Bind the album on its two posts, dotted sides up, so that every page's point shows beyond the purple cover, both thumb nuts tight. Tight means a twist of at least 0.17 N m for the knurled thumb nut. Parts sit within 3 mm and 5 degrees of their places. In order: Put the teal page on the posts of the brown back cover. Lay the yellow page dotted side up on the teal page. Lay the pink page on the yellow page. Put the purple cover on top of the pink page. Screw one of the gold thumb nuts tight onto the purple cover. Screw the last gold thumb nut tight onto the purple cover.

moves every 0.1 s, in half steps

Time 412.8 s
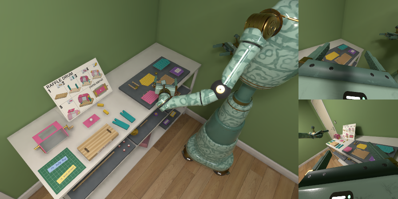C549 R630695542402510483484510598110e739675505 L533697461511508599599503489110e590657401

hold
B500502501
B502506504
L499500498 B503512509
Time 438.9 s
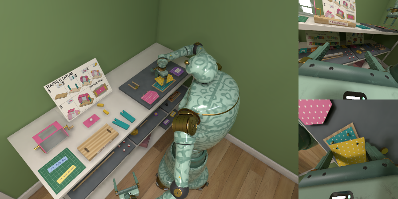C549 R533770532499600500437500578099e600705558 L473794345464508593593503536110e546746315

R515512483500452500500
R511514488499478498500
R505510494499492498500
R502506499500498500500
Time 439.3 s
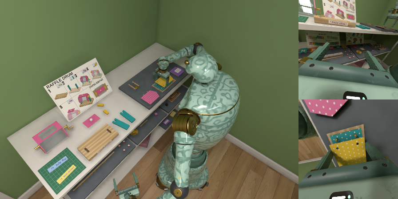C549 R535772530500600500425500566099e601705558 L473794345464508593593503536110e546746315

hold
hold
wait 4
R499500498
R495500493
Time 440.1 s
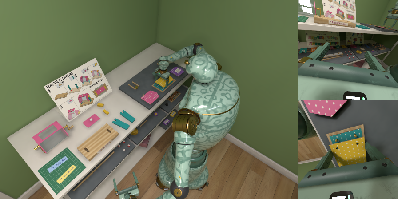C549 R535773530500600500425500566099e601705558 L473794345464508593593503536110e546746315

R494500492
R494500492
R493502490
R493502490499500503500
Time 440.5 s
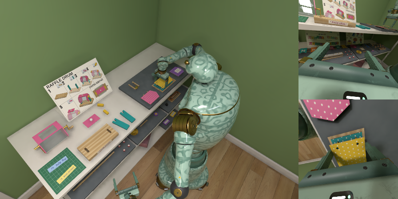C549 R533773528500600500425500566099e598706557 L473794345464508593593503536110e546746315

R494502492
R495504493
R497504495
R498506497
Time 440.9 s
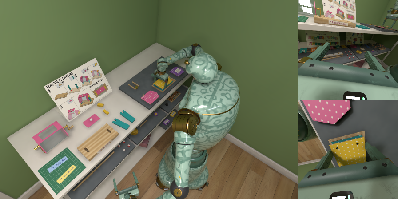C549 R532774527499600500425499566099e597707557 L473794345464508593593503536110e546746315

R499508498
R500510500
R500510500
R500510500
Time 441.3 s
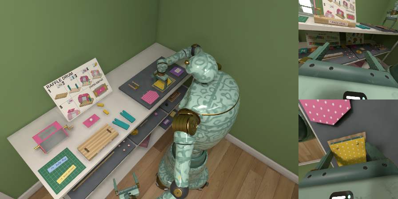C549 R532776527499600500425499566099e597708557 L473794345464508593593503536110e546746315

R502510499
R503512501
R500500500
hold
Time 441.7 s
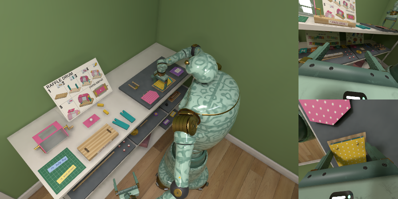C549 R532776527499600500425500566099e597708557 L473794345464508593593503536110e546746315

hold
hold
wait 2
R503498501
R503498501502500499500
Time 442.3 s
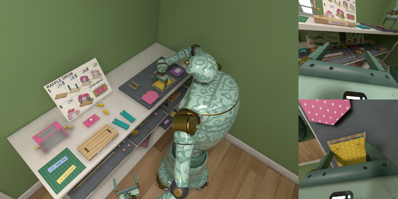C549 R532776527499600500425499566099e597708557 L473794345464508593593503536110e546746315

hold
R502500499502500499500
hold
R500502500
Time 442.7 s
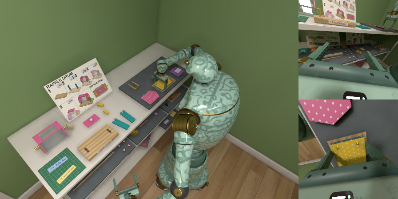C549 R532777526500600501425499566099e596708557 L473794345464508593593503536110e546746315

hold
R500506500
R500508500
R500506500
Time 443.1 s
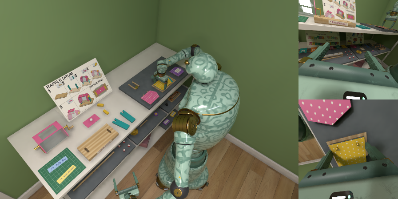C549 R532778527500600501425499566099e596708557 L473794345464508593593503536110e546746315

hold
hold
R502500499500500500511
R502496499
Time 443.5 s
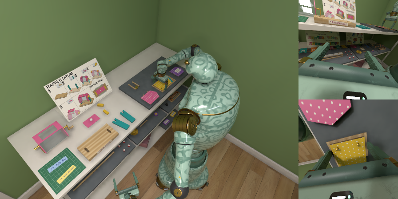C549 R532778526500600501425499566110e596709557 L473794345464508593593503536110e546746315

R499478498
R494456492502500503500
R478444469508500519500
R460440442514498534500
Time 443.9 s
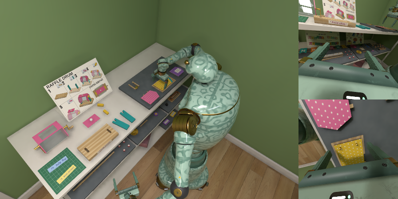C549 R529768522490599505425489566110e596706557 L473794345464508593593503536110e546746315

R447448423513498540500
R441466412507498534500
R435486406495498511500
R436500408487498485500
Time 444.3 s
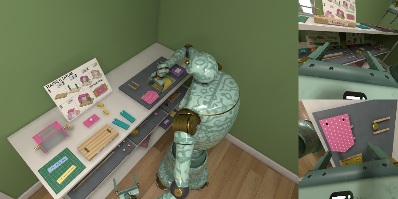C549 R515762502474596507427476565110e582706553 L473794345464508593593503536110e546746315

R445514421488498465500
R459520441490498458500
R477520463494498470500
R489518481496498488500
